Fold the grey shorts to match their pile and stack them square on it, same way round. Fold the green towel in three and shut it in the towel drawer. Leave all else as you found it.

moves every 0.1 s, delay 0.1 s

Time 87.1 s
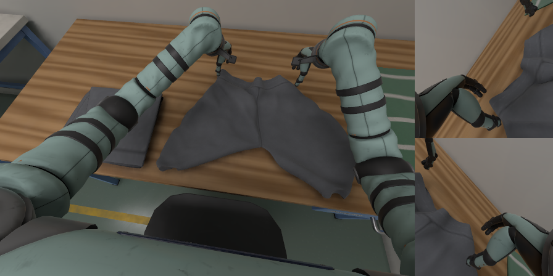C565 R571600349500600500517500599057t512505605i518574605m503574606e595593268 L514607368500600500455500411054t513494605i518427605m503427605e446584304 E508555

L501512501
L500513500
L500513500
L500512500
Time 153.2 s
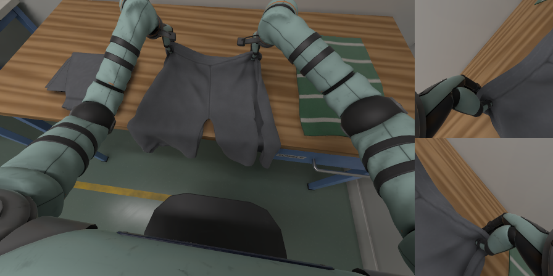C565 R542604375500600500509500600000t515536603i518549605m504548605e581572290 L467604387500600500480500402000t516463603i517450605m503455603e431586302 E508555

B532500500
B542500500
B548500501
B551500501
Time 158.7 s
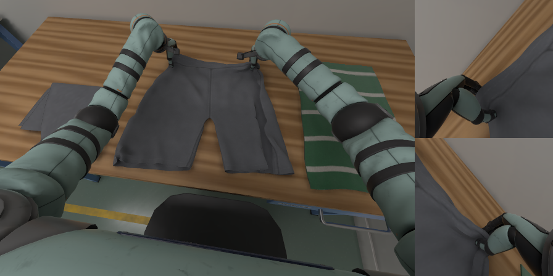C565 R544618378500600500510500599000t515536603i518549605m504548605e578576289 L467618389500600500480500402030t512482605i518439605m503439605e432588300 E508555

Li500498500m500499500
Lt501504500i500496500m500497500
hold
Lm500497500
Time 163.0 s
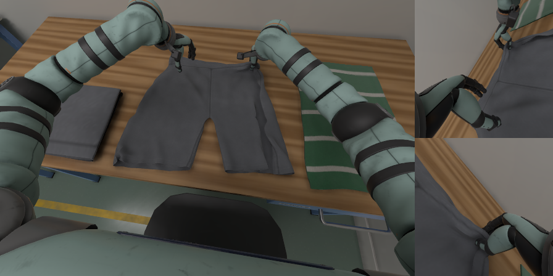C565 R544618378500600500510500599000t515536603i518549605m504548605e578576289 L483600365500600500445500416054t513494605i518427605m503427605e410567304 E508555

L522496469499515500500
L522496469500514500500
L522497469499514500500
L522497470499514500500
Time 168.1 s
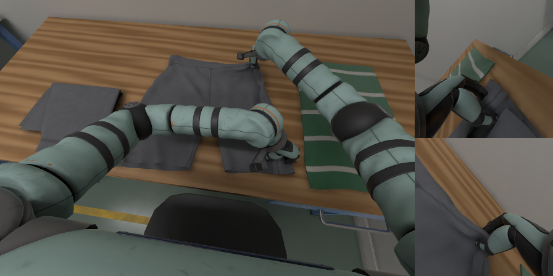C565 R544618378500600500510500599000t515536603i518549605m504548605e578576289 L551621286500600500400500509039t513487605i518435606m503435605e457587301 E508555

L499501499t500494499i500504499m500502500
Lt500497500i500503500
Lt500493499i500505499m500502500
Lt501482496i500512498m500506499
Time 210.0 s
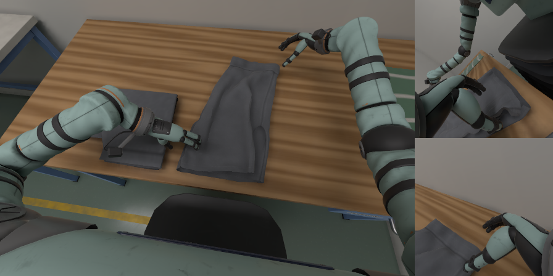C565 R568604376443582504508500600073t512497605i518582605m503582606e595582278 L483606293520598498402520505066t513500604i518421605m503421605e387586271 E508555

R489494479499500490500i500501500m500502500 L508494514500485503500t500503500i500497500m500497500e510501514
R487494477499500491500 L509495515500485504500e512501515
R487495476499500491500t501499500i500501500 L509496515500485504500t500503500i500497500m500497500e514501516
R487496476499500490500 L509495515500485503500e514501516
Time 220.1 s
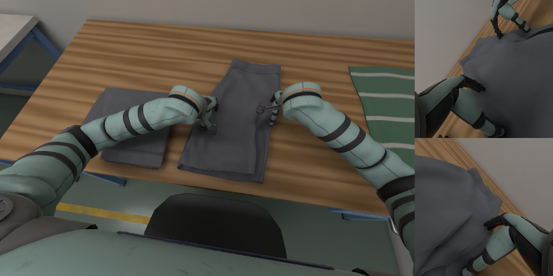C565 R556621329499600499525501597080t513489603i518589604m503590606e605594259 L501621325500600500452500412079t513506603i517420606m503410605e419595292 E508555

Ri500501500
hold
Rm499501499 Li500504501
hold
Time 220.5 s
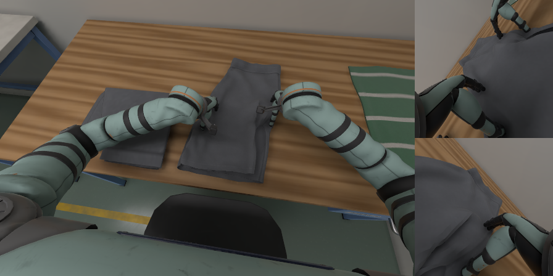C565 R556621329499600499525501597080t513489603i518589604m503590606e605594259 L501621325500600500452500412079t513506603i517420606m503410605e419595292 E508555

Li500505501m500502501
Li500504501
Rm500501500
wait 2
Lt500499500
Li500503500
hold
Rm499500500 Li500502500
hold
Ri500499500
Lm500502500
Li500503501
Rm499500501
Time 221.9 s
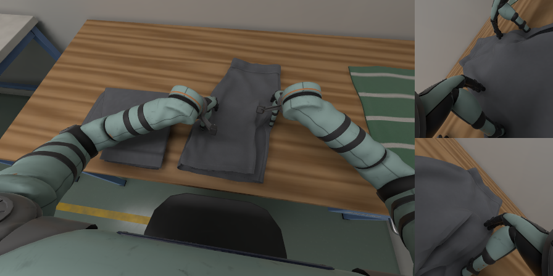C565 R556621329499600499525501597080t513489603i518589604m503590605e605594259 L501621325500600500452500412078t513506603i517420606m503410605e419595292 E508555

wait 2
Ri500501500
Lt499500500
hold
Li500502500
hold
Rm500501499 Li500501500
Lt500499500m500502501
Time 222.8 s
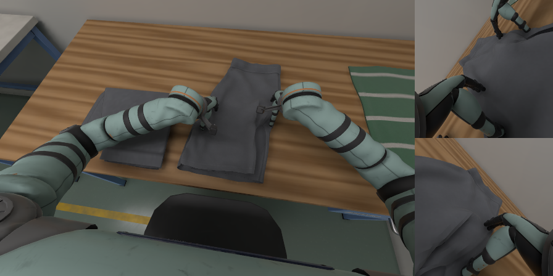C565 R556621329499600499525501597080t513489603i518590604m503590606e605594259 L501621325500600500452500412079t513507602i517420606m504410605e419595292 E508555

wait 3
Ri500499500m499500500
hold
hold
Lt501500500i499502500
hold
Rm499500501
hold
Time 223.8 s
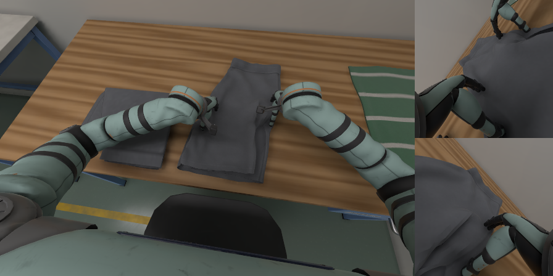C565 R556621329499600499525501597080t513489603i518589604m503590605e605594259 L501621325500600500452500412079t513507602i517419606m503410605e419595292 E508555

Li500503501
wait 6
Li500502500m500503501
hold
hold
R499492498
R498484496m500500499 Lt500499500
R497480495
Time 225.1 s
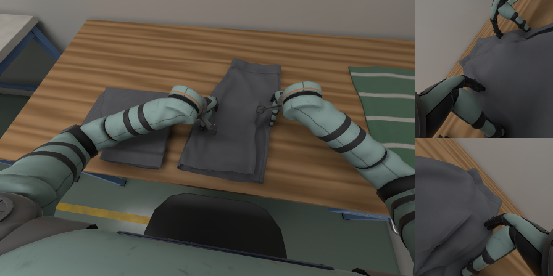C565 R555620329499600499526501597080t513489603i518589604m503590606e605594259 L501621325500600500452500412079t513507602i517420606m504410605e419595292 E508555

R495481494
R489488490500501500500
R484496484499503500500 Li500503500
R482499482499504500500 Li500503500
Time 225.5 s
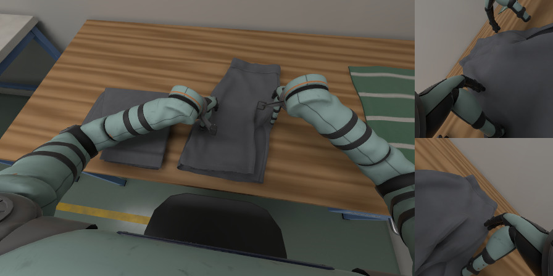C565 R553613326499600499526501597080t513489603i518589604m503590605e604593261 L501621325500600500452500412079t513506602i517420606m504410605e419595292 E508555

R481499482499503500500 Li500504501
R481499482499503500500 Li500505501
R482499482500504499500 Lm500502500
R481499481500504499500 Li500504501
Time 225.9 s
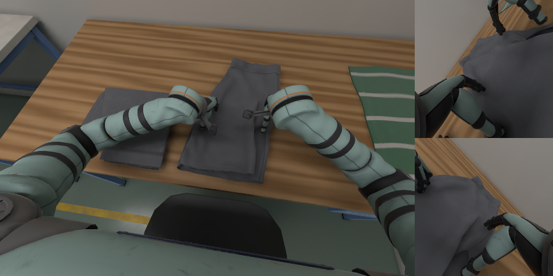C565 R545613318499600498531502595080t513489603i518589604m503590605e597598262 L501621325500600500452500412078t513506602i517420606m504411605e419595292 E508555

R482499483499503500500e481511500
R489502489
R497506496
R500508499 Li500503500
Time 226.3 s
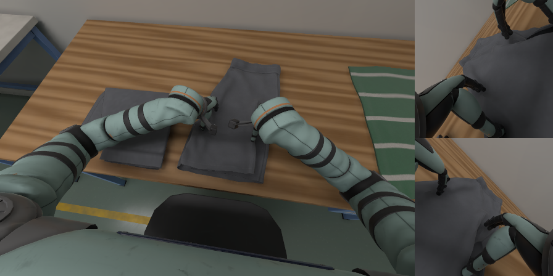C565 R538614312499600498535502593080t513489603i518589604m503590605e590603262 L502621325500600500452500412078t513506602i517421606m504411605e419595292 E508555

R500508499 Lm499502501
R500508498 Li500502500
R500508498 Lt501500500
R500507499 Li500503501
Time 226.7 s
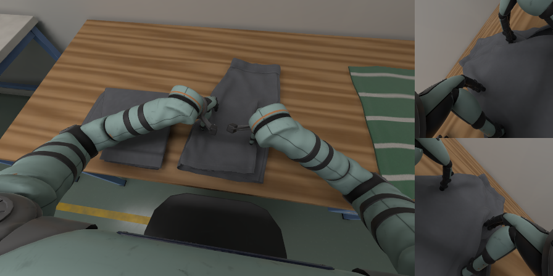C565 R538618311499600498535503593080t513489603i518589604m503590605e592603260 L501621325500600500452500412078t513506602i517421606m503410605e419595292 E508555

R500507499
R503504498
R507500497m500500501
R509500497 Li500502500
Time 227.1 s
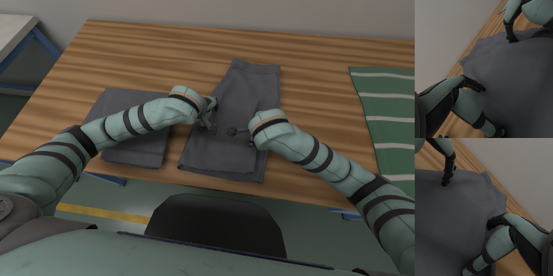C565 R538621311499600498535502594080t513489603i518589604m503590604e594602259 L502621325500600500452500412079t514507602i517420606m503410605e419595292 E508555

R509500497 Lm500502501
R509500497t499501500
R509500497 Li500502500
R510500497
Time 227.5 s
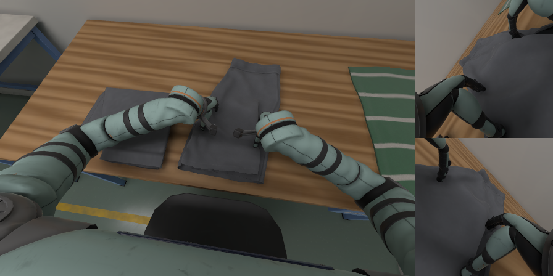C565 R542621310499600498535502594080t514488603i518589604m505590605e597601257 L502621325500600500452500412079t514507602i518420606m503410605e419595292 E508555

R510500497t498502500m498499500
R509500497
R510500497m497498500 Li500503501
R509500497t500499500e510495496
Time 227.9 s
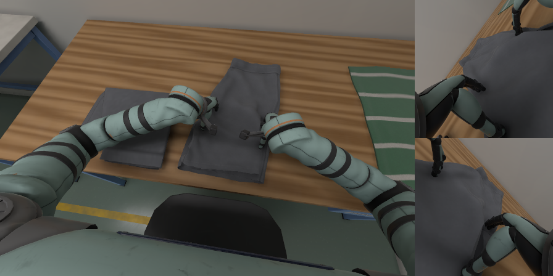C565 R546621309499600498535502594080t512490603i518589604m505590605e601600255 L502621325500600500452500412079t514507602i518420606m504410605e419595292 E508555

R508500497m497499501e510495497
R505500498m498499501
hold
hold
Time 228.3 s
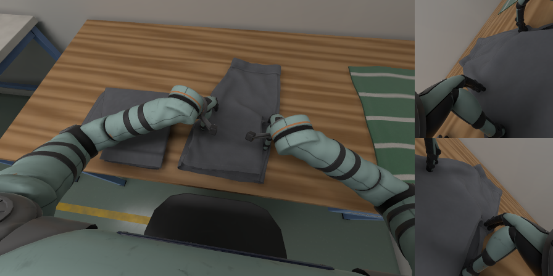C565 R549621308499600498535502594080t512489603i518589604m503589605e604598253 L502621325500600500452500412079t514507602i518420606m503410605e419595292 E508555

Li499502500
hold
Li499501500
Ri499498500
Ri499497501m499500500 Lm500502500
Ri499496501
Ri500495501
Ri500494501
Ri500494501
Ri500494502
Ri500493502
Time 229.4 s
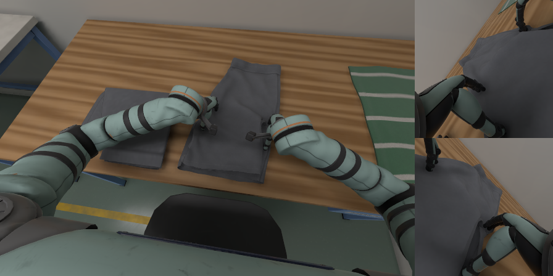C565 R549621308499600498535502594080t513489603i517584605m503589606e604598253 L502621325500600500452500412079t514507602i517420606m503410605e419595292 E508555

hold
Rm498501499
Ri500495501
hold
Ri499495501m499501500
hold
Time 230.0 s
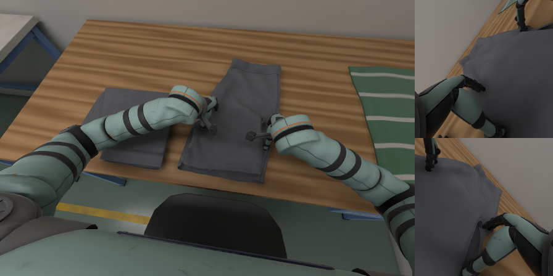C565 R549621308499600498535502594080t513489603i518581606m502590605e604598253 L502621325500600500452500412079t514507602i517420606m503410605e419595292 E508555

hold
Rm500500501 Li500502500
Lm499502501
Rm501500500
Ri499496500 Li500503501
Lm500502501
Ri499497500
hold
Ri500496501m500499500 Li500502500
hold
hold
R500500499
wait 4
Ri499497500
hold
hold
Ri499496501m499500501
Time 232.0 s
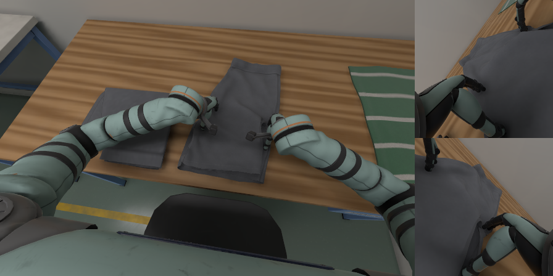C565 R549621308499600498535502594080t513489603i517580606m503590606e604598253 L502621325500600500452500412079t514507602i518420606m503410605e419595292 E508555

Ri499495501
Li499503500
Ri499496501
Li499504501
Li500503501
Li500504501
Ri499497500m500500499
Ri499498500
Li500503500
Ri499499500
hold
Li500503501
Li500504501
hold
Ri500498500 Li500503500m500501500
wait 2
Rm499500501 Li500503501
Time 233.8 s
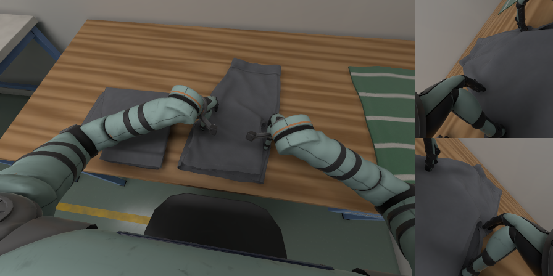C565 R549621308499600498535502594080t513489603i517580606m503590605e604598253 L502621325500600500452500412078t514507602i517421606m504410605e419595292 E508555

Ri499497501 Lt500499500i500504501
Ri499496501
R500500499 Li500503500
Ri499497500
hold
Li500503501
Ri500497501
Ri500496501m500500499
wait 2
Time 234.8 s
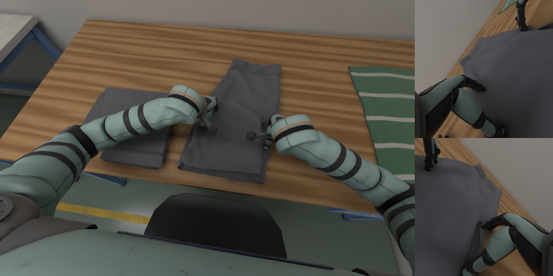C565 R549621308499600498535502594080t513489603i517580606m503590605e604598253 L502621325500600500452500412078t514506602i517421607m504410605e419595292 E508555

Li500502500
Ri500497500 Lm499502501
Li500501500
hold
Ri499496501m500500501
Ri499497501
Ri499495501 Lm500502501
R500496499i499496500 L499499499
R500490499 L499492499
R500485499i500498500 L499486499
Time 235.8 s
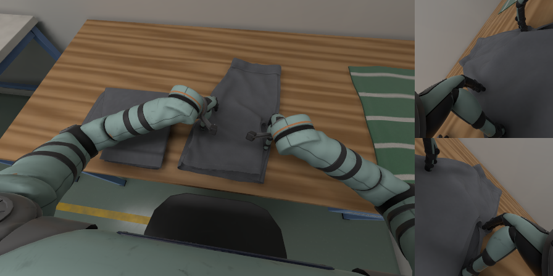C565 R549620308499600498535502594080t513489603i517578606m504590606e604598253 L501621325500600500452499412078t514506602i517420606m503410606e419595292 E508555

R500483499i501505500 L500483499t499502502i500496500
R499484499i501511498 L500483499t499504501i500491498m500499499
R499486499i501511498 L500485498t499504501i500491498
R501486502500499500500t500502501i500506499m500498500 L499485502500502500500t499501500i500496499m500500499
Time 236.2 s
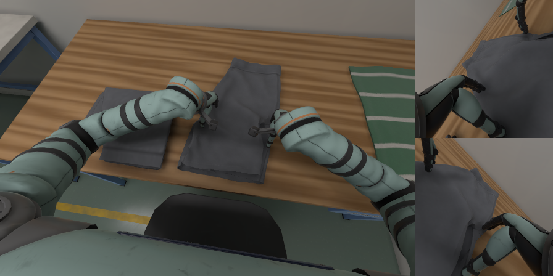C565 R549614308499600498535503593080t512489603i517581606m504590606e603598255 L501615324499600499452499412081t514509603i518416606m503412606e420593294 E508555

R503486508501496500500 L497486508500505500500
R506486517501494500500t500503501i500499500m500497499 L496486516500508500500t500497501i500501500m500502500
R510486526501493500500m500498500 L495486525500509500500i500501500
R514487533501493499500t500501500i500498500m500501499 L493487531501508499500t500495501m500501500
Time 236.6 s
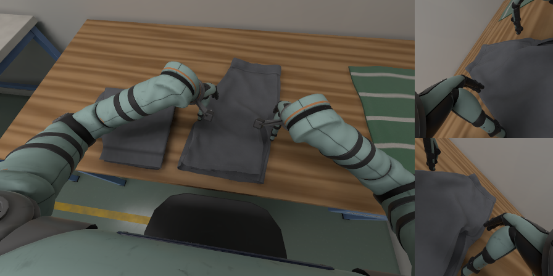C565 R550609311499600498531502595080t512491604i518587605m504588606e604595259 L501610327499600499447498415081t513510603i518413605m503412605e419588297 E508555

R515488537501493499500t500502500m500498500 L493488534501508499500t500498500i500501500m500503500
R515489537502493500500t500503501i500497501m500499500 L495490534501508500500t500498500m500501500e503492507
R514492536502493500500t500510502i500494501m500496500 L497492533501508500500t500492501i500506501m500503500e507494507
R513495533501495500500t500504500i500497500 L499495529501508499500t500498500i500503500
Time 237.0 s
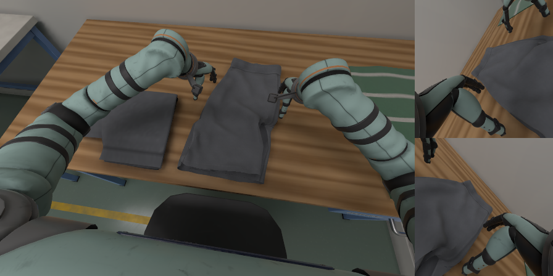C565 R556604326500600499521501598080t513493604i518585605m504586605e607589262 L498604342499600499436499423078t513506604i517415605m503414605e418583300 E508555

R511497530501497500500t500505501i500497501 L501497525502506498500t500494501i500504501
R509498527501497500500t500511501i500493501m500495501 L502500521503504497500t500487501i500508501m500505500
R508499526t500499500i500499500m500499501 L503500520504504497500t499499500i500501500m500501500
R508499525501498500500t500505500i500496500m500497500 L503500520503504497500t500493500i500505500m500503500
